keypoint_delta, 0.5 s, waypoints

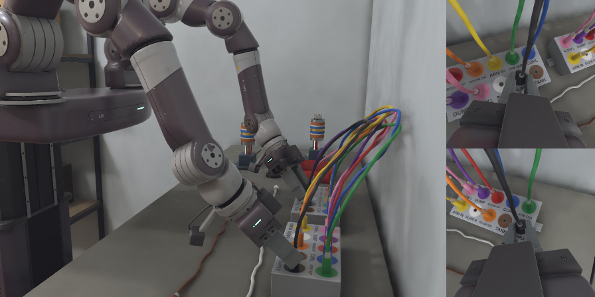R 110 303 616, 66 74 15, 23 0 -97, 22. L 203 304 948, 48 74 -47, -70 0 -71, 22. Base. Camera 1257, 0 20 98, 100 0 0

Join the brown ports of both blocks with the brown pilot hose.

R427400495434541493445539496 L443400555449541542456538534 B500500500
